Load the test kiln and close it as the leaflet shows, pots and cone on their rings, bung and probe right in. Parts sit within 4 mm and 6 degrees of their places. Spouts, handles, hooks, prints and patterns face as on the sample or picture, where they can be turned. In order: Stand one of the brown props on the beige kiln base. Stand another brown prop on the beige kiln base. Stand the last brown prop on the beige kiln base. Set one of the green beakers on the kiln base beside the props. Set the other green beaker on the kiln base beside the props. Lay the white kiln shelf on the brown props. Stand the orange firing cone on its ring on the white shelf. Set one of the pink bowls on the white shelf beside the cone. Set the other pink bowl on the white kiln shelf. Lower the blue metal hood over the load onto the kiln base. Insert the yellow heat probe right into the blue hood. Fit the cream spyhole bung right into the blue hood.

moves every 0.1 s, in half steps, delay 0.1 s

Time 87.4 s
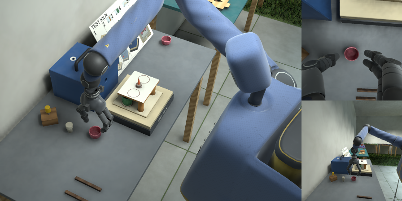C547 R459825514501600500590499456070t500453677i515545678m485545678e532693582

R498506495499500502500
hold
hold
R501508498
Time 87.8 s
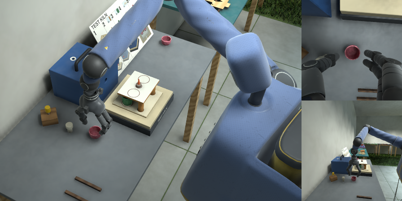C547 R458826513500600500590500456070t500453677i515545678m485545678e531694582

R501518498t500504500i500496500m500496500
R501526498t500505500i500495500m500495500
R502530496t500505500i500495500m500495500
R502532496t500505500i500495500m500495500
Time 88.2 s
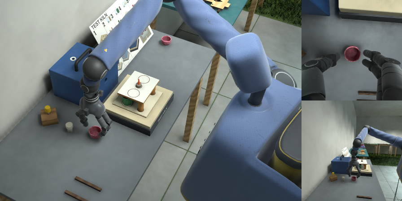C547 R458829513500600500590500456064t500456677i515543678m485543678e530697582

R501530498t500505500i500495500m500495500
R501524498t500505500i500495500m500495500
R501518498t500505500i500495500m500495500
R501510498t500505500i500495500m500495500
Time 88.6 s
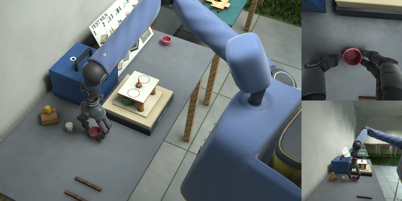C547 R459836513500600500590500456052t500463677i515536678m485537678e528701582

Rt500505500i500495500m500495500
Rt500501500i500499500m500499500
Rt500503499i500498499m500498499
Rt500507498i500495499m500496499
Rt500509498i500494499m500494499
R501502498i500494499m500494499
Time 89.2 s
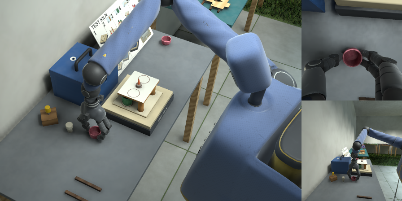C547 R459836513500600500590500456046t500465677i515534678m485534678e528702582

R501504498i500493498
Rm500493498
Ri500493499
hold
R501502498
R501496498
R501484498
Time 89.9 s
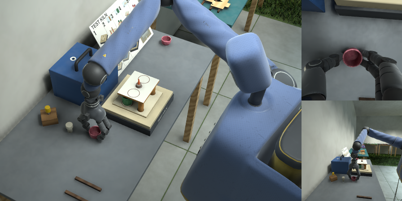C547 R459836513500600500590500456045t500466677i515533678m485533678e528702582

R501470498e511476500
R501456498e514466497
R510442506500502500500e526460506
R527430519
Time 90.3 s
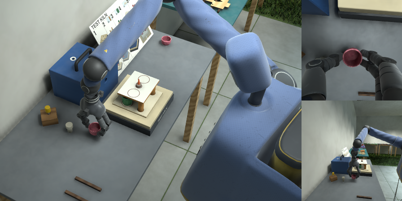C547 R459829513500600500590500456045t500466677i515533678m485533678e530697582

R541424532500502500500
R552428541
R557432545501502498500
R559432546501504498500e576454535
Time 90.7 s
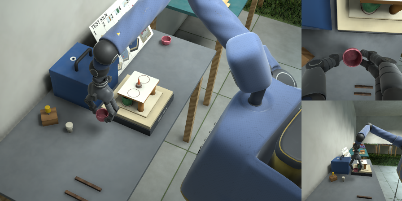C547 R468813521499600500589501455045t500466677i515533678m485533678e542687589

R557432545e580452532
R560432544501502498500e581456533
R563440547501502498500e583464534
R567456553499502497500e586476537
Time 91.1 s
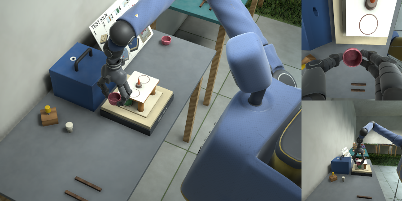C547 R481798532499600500588501453045t500466677i515533678m485533678e560677597

R569474554499502497500e583488540
R569490554501504498500e577498540
R554506542e558506532
R533518524m500495499e528510520
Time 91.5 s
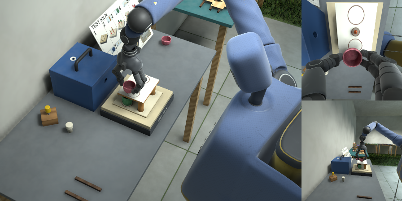C547 R496793544499600500587501451045t500466677i515533678m485533678e579674606

R513518510
R502510501
hold
hold
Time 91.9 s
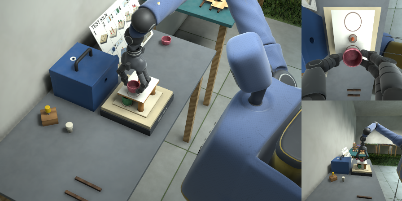C547 R499796546500600500587500451045t500466677i515533678m485533678e583675609

hold
hold
R502510496504500500500
R502518496508500501500
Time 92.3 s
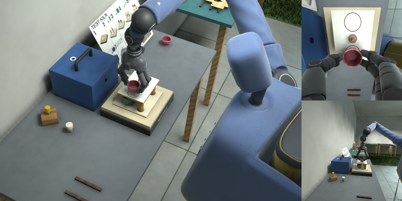C547 R499796547500600500587500451045t500466677i515533678m485533678e583675609

R502520496506500500500
R502518496t500506499i500495499m500496500
Rt500502500i500498500m500499500
R502504496t500499500i500501500m500501500
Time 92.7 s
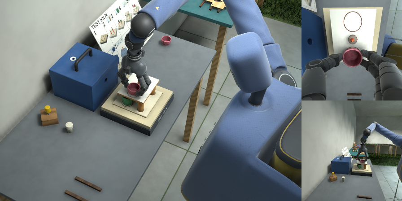C547 R499800546500600504587502451046t500466677i515533678m485534678e579676608

Rt500498500i500502500m500502500
Rt500497500i500503500m500503500
Rt500496500i500504500m500504500
Rt500491500i500509500m500509500
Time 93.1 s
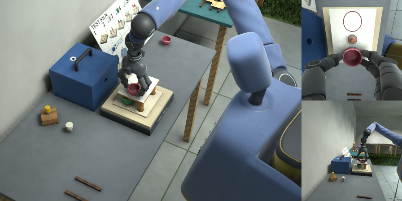C547 R499800546500600504587502451051t500463677i515536678m485536678e579676608

hold
hold
hold
hold
hold
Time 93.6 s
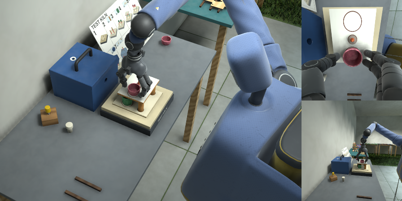C547 R499800546500600504587502451067t500455677i515544678m485544678e579676608

R501488498
R501474498
R502466496
R502466501e520480493
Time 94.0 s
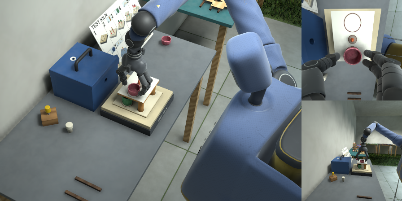C547 R500796546500600504587502451067t500454677i515544678m485544678e580675607

R509466521e536482502
R515466547t500499500i500501500m500502500e552488515
R523470572e567496525
R528472591m500501500e579500528
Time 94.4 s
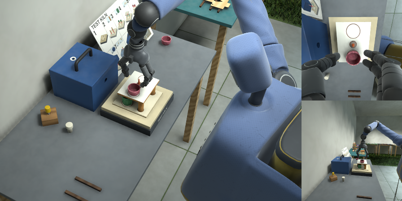C547 R502788554500600504587502451068t500454677i515544678m485545678e588671608

R530472596498500499500t500499500e583484512
R532474597e582470499
R530480596e572484503
R531490599e565506516
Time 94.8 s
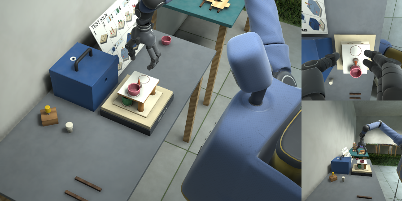C547 R509783576500600502587501451069t500453677i515545678m485545678e606668611

R529502603e558518522
R530512601e551522523
R531524599e545526523
R531532595e540530523
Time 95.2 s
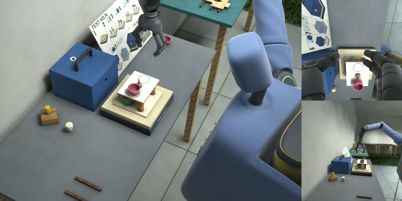C547 R515783598500600501587501451070t500453677i515545678m485545678e620671615

R529542592502500501500e533534524
R528548591e530542527
R528552589e527554530
R528552589500500500500e525552528
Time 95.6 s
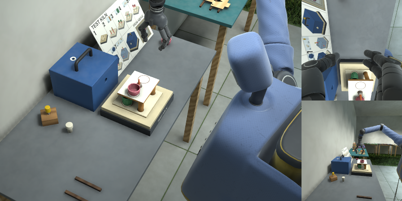C547 R522793619500600501587501451070t500453677i515545678m485545678e628679621

R528552589e517542522
R528550591e517536518
R527550589e515536517
R527550589e511534515
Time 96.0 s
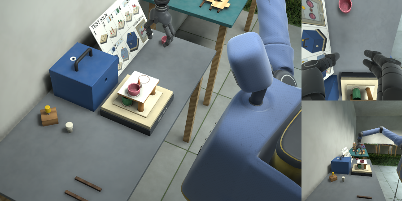C547 R528804640500600500587500451070t500453677i515545678m485545678e633688626

R528550589e507534516
R528550589e508542518
R528550589e505546519
R527550587e504556521
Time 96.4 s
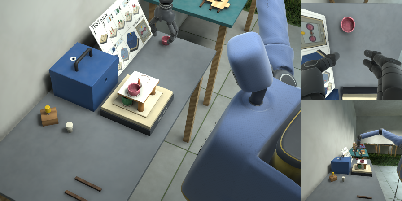C547 R534815660500600500587500451070t500453677i515545678m485545678e635696629

R526548584500500500500e502562522
R525544577
R516532556
R510520534
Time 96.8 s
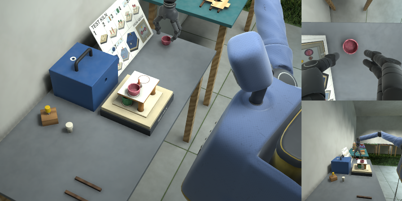C547 R540825678500600499587499451070t500453677i515545678m485545678e635707633

R505508515
R501502503
hold
hold
hold
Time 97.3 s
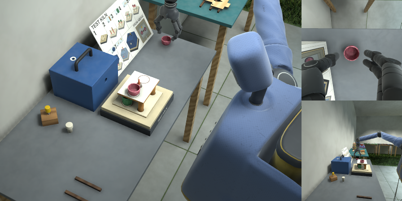C547 R541827681500600500587500451070t500453677i515545678m485545678e635709634

hold
R500496496
hold
R499498497
hold
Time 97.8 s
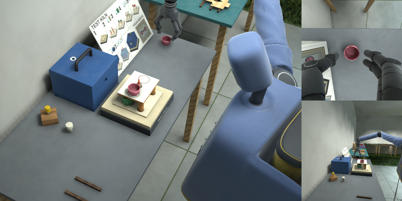C547 R541826681500600500587500451070t500453677i515545678m485545678e635709634

hold
R500508496
R500516496t500504500i500496500m500496500
R497524497t500505500i500495500m500495500
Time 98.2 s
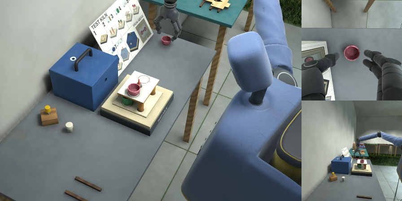C547 R541827681500600500587500451070t500453677i515545678m485545678e635709634

R497528497t500505500i500495500m500495500e495526507
R499530497t500505500i500495500m500495500e500540511
R501528498t500505500i500494500m500495500
R501524498t500506500i500494500m500495500
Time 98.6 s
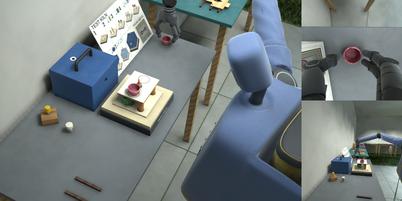C547 R540834681500600500587500451058t500459677i515539678m485539678e634714635

R499516497t500506500i500494500m500495500
R501508498t500506500i500494500m500495500
Rt500501500i500499500m500495500
Rm500495500
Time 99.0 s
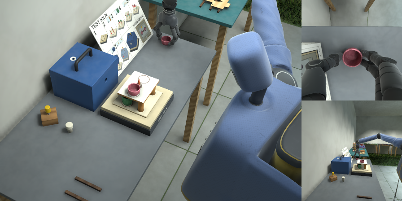C547 R540837681500600500587500451047t500464677i515534679m485534678e634717636

Rt500504499i500497499m500499500
Rt500508498i500494498m500498499
Rt500511497i500492498m500496498
R500492496m500494498
R500480496
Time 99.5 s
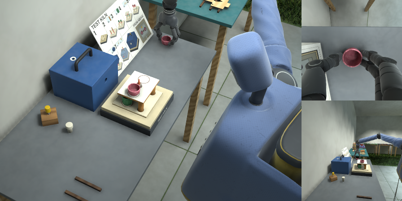C547 R540837681500600500587500451046t500465677i515534678m485533678e634717636

R498466488
R496458477
R490452455500502500500
R481448430
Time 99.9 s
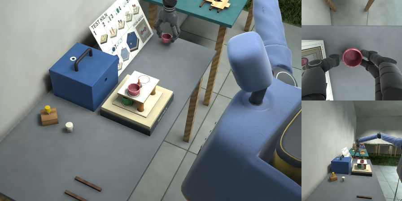C547 R540830679500600500587500451045t500466676i515534678m485533678e636714635

R477446413e501470492
R476444410e497468490
R475446408498502499500e495472491
R475448403498502499500e490474492
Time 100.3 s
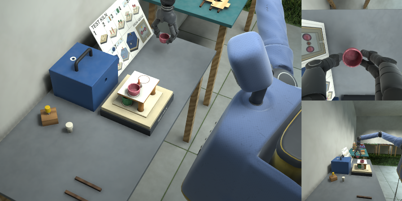C547 R535819663500600501587501450045t500466676i515534678m485533678e638708633

R475452401e490474492
R474458401498502499500e482460486
R472464398e475448481
R471468395498502499500e472458484
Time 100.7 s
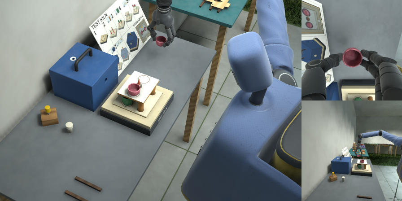C547 R530808642500600501586501449045t500466676i515534678m485533678e636701631

R472474394e472472489
R472480394e469480492
R471480395498502499500e467478491
R472480394e461476489
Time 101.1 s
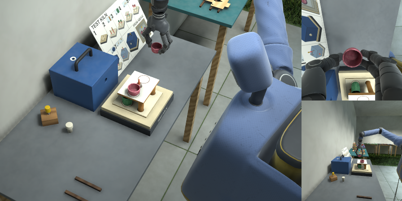C547 R524803622500600501585501448045t500466676i515534678m485533678e630693628

R470480393e456462480
R470480393e454448470
R473480392498502499500e451454471
R472482394e451470478
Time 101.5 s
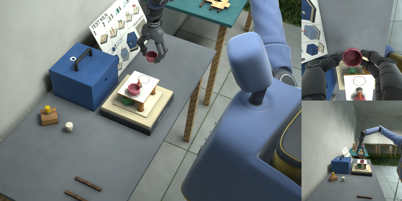C547 R518798597500600501585500447045t500466676i515534678m485533678e619684623

R472482398497502501500e450478480
R475484403e452480480
R480492421
R487508447
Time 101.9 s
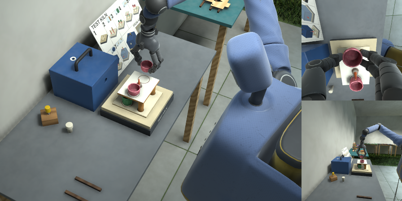C547 R512794576500600501584501446045t500466676i515534678m485533678e608677617

R493512474
R497506490
R500502496
hold
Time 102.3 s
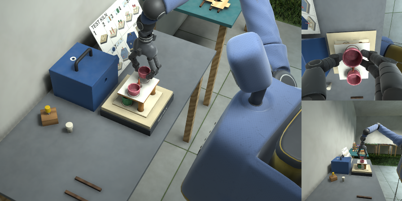C547 R510795569500600500584500446045t500466676i515534678m485533678e603677617

hold
hold
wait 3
R501512498503500499500
R501524498503500497500
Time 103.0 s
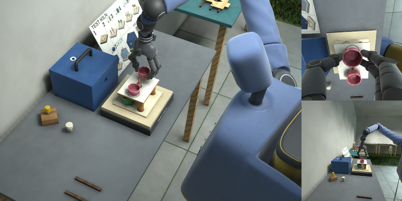C547 R510795568500600500584500446045t500466676i515534678m485533678e603678617

R499526497503500497500
R499520497t500507499i500494499m500496499
Rt500502500i500498500m500499500
Rt500499500i500501500m500501500
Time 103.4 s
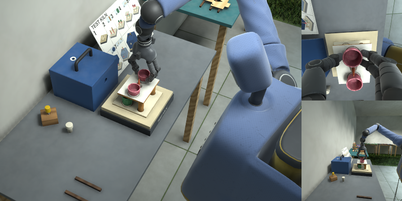C547 R510800569502600502584500446046t500466677i515534678m485533678e599679617

R502500496t500498500i500502500m500502500
Rt500497500i500503500m500503500
Rt500496500i500504500m500504500
Rt500491500i500508500m500509500
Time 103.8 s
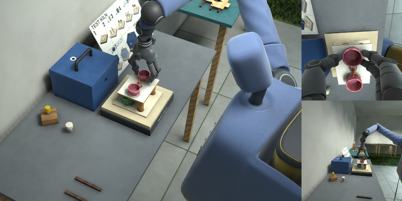C547 R510800569501600502584500446050t500463677i515536679m485535678e599679617

Rm500508500
Rm500506500
hold
hold
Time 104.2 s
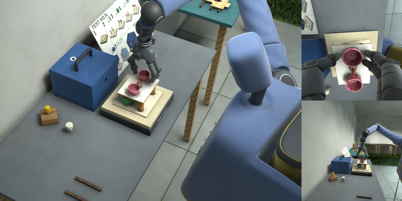C547 R510800569501600502584500446066t500455677i515543679m485543678e599679617

hold
R501488498
R501474498e510482491
R500466496
R500462496
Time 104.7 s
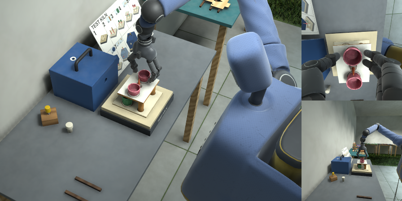C547 R510798569501600502584500446067t500454677i515544678m485544678e601677616

R492450499
R477438504500498500500t500504500i500495500m500496500
R444450510500496500500t500512500i500488500m500488500e476474475
R413470518500496500500t500512499i500488499m500488500e445482471
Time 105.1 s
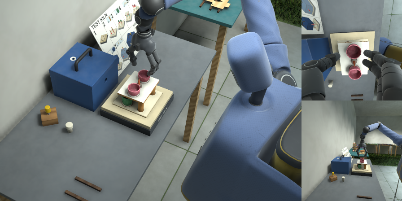C547 R508787569501600502584500446066t500455677i515543679m485543678e602672613

R396480522500496500500t500513499i500487499m500488500e428490471
R395482524500496500500t500502500i500498500m500499500e426494470
R398480523499496502500t500504499i500496499m500497499e427496468
R398480523501496503500t500500501i500501500m500499500
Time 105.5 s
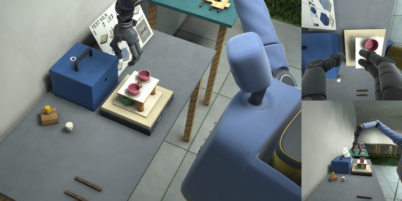C547 R487781574502600501586499449039t500469676i515530678m485531678e588669606

R396482522501494503500t500503500i500497500m500497500
R396484522501494503500
R395482524501496503500i500499500m500499500
R398484523501496503500t500505499i500497499m500497499e418504447
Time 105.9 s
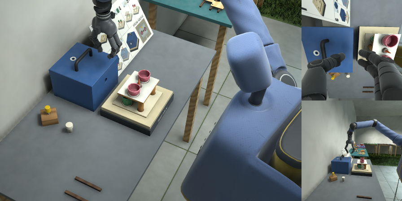C547 R464777580502600500588499453036t500470676i515528678m485529678e570670598

R405496522501496503500t500501500i500499500m500499500
R417508518t500503500i500497500m500498500
R450524512501498503500t500500501i500501500m500501500
R480534502t500503500i500498500m500498500
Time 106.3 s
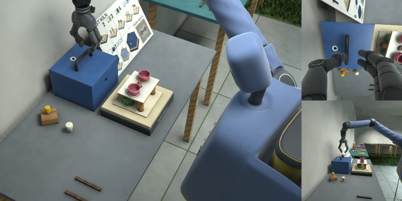C547 R443775585501600499589499455032t500473676i515527678m485528678e553672587

R497524501t500499500i500501500m500499500
hold
R500500496502498501500t500498500
hold
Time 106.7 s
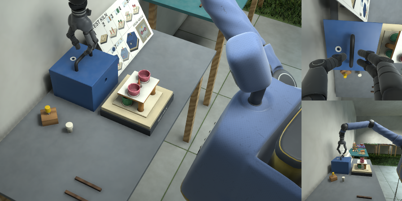C547 R441780586500600500590499455031t500473676i515526678m485526677e551675588

hold
R500514496
R498526495
R497536497
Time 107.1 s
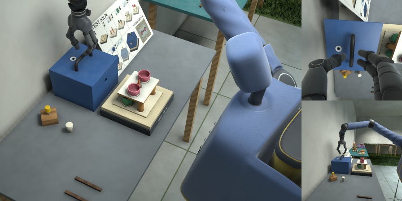C547 R440781586500600500590500456032t500472676i515527678m485526677e550675588

R499540497t500504500i500497500m500497500
R502542496t500505500i500496500
R502540496m500496500
R501534498t500505500i500496500m500496500
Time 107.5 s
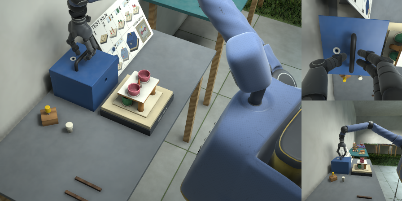C547 R440789586501600500590500456027t500475676i515525678m485525677e549680590

R501526498t500505500i500496500
Rt500505500i500496500m500496500
R502504496t500505500i500496500
Rt500505500i500496500m500496500
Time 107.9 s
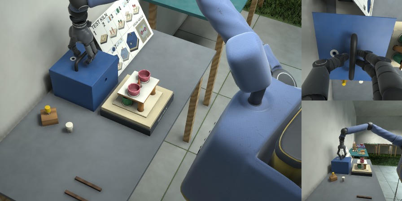C547 R440795586500600500590500456017t500481676i515520678m485521677e548683592

Rt500505500i500496500m500496500
Rt500505500i500496500
Rt500505500i500496500m500496500
Rt500505500i500496500
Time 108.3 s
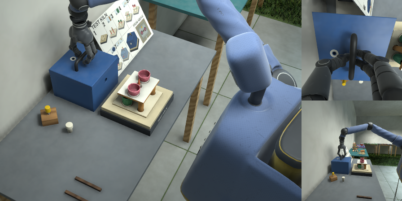C547 R440795586500600500590500456007t500487676i515516678m485516677e548683592

Ri500496500m500496500
Ri500496500m500496500
Ri500496500
Ri500496500m500496500
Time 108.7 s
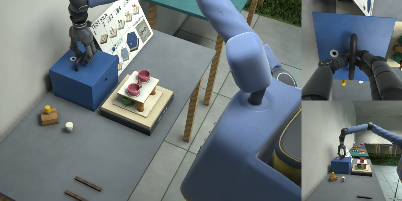C547 R440795586500600500590500456000t500492676i515511678m485512678e548683592

Rm500496500
Ri500501500m500501500
Rt500507497i500496498m500496498
R499494497t500517492i500488495m500489495
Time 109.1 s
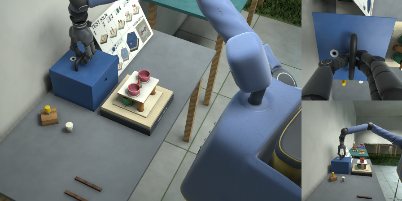C547 R440795586500600500590500456000t500492676i515508678m485509677e548683592

R501484498t500525485i500480490m500482491
R502474496t500525485i500481490m500482491
R503464497e503478486
R502446496
